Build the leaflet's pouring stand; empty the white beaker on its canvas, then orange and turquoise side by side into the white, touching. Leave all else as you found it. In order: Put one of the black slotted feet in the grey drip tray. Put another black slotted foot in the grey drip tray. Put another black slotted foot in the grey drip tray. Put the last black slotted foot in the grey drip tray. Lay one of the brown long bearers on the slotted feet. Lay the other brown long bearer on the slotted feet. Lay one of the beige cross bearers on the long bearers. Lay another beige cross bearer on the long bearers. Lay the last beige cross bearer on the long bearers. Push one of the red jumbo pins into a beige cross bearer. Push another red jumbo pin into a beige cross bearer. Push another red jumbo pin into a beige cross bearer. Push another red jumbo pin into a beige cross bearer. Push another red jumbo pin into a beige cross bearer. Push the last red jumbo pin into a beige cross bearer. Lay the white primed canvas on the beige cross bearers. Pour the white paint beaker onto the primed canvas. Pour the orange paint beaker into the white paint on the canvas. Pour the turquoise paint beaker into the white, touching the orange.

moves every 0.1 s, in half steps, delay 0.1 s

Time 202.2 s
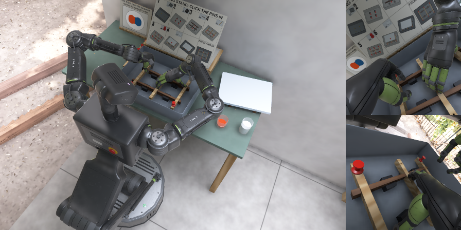C557 R509793486499600498401498489096t515466608i521626610m504628611r487628608l470622587e557753424 L473769502511599499457504410015t515474624i516432625m506457574r490460566l478461559e385730501

L461502598500476500500e461510496
L465500600500476500500e469512498
L467500599500476500500e478512499
L469500600502478501500
Rt499505504 L473502602503478499500
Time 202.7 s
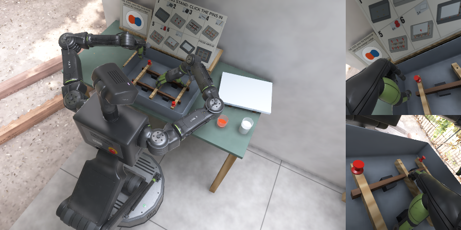C557 R509793486498600498401498489096t515466608i521626610m504628611r487628608l470622587e557753424 L463769528511599501477504403015t515474624i516432625m506457574r490460566l478461559e377733501

L473502602503476499500
L474506600500476500500
L475510599500476500500
Rt499506504 L477514591502476501500e516504505
L481520579503478499500
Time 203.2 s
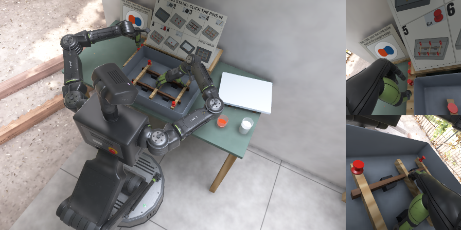C557 R509793486498600498401498489096t515466608i521626610m504628611r487628608l470622587e557753424 L455771555510599504499504400015t515474624i516432625m506457574r490460566l478461559e379736502

L488526556503482499500
L494534534502484501500
L498542515500488500500
L501552505500490500500
Rm499474510 L502546501502492501500
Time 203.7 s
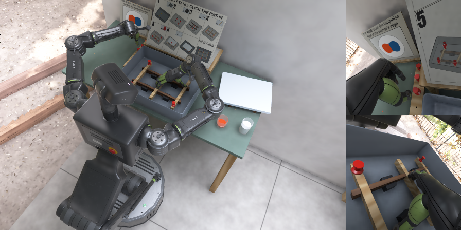C557 R509793486498600498401498490096t515466608i521626610m504628611r487628608l470622587e557753424 L452781563510599506513504401015t515474624i516432625m506457574r490460566l478461559e382740503

L504534500
L505516499
L504506500
Rt500506505
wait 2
Rt499507505
L504500500
